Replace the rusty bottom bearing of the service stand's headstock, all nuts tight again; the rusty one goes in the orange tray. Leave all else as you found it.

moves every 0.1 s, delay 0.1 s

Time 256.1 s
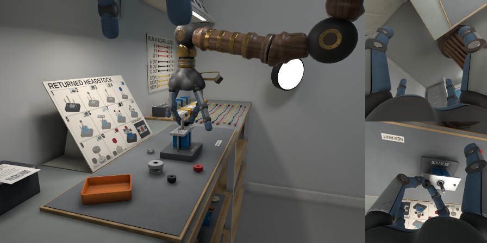C513 R502549467500600500423500436018t500481679i621500675m500519679r381500675e591487413 L471488312500600500514500599195t500610679i610500679m500390679r390500679e551429377

hold
Ri497500501
hold
hold
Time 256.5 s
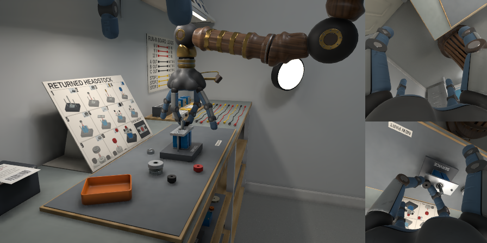C513 R502549467500600500433500426018t500481679i616500677m500519679r384500677e591487413 L471488312500600500514500599195t500610679i610500679m500390679r390500679e551429377

Rt500507496m500488493
R501498499500501500500t500502499i501500500m500496498
R501498499500504500500t500499500m500501500
R501499499500510500500t500499500m500501500
R501499498500525500500t500498500m500501500
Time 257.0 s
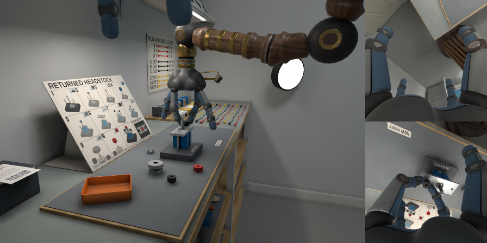C513 R502549467500600500431500428020t500480679i616500677m501520679r384500677e591487413 L471488312500600500514500599195t500610679i610500679m500390679r390500679e551429377

R501499498500539500500t500498500m500502500
R501499499500545500500t500497500m500503500
R501499499500546500500i513500493r486500493
R501499499500546500500i517500490r483500491
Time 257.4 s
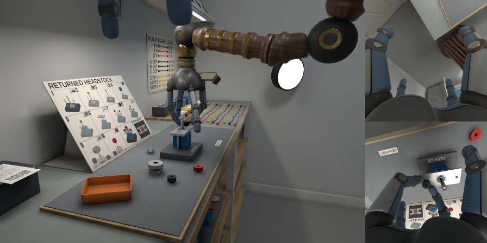C513 R503549467501600500402501481026t500477679i617500677m501523679r384500677e591487413 L471488312500600500514500599195t500610679i610500679m500390679r390500679e551429377

R501499499500546500500i518500489r479500487
R501499499500546500500i516500489r484500488
R501499499500546501500i512500491
R501499499500546501500i508500494r495500496
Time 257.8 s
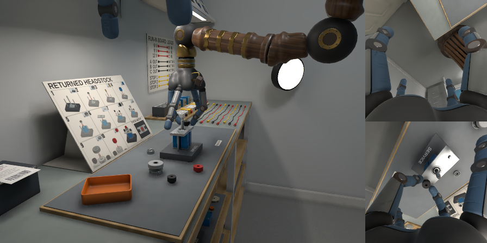C513 R503549467501600500409501542028t500477679i638500665m501524679r361500664e591487413 L471488312500600500514500599195t500610679i610500679m500390679r390500679e551429377

R501499499500546500500i504500496r497500497
R501498499500545500500r495500496
R501498499500545500500i502500498r495500496
R501499499500535500500i503500497
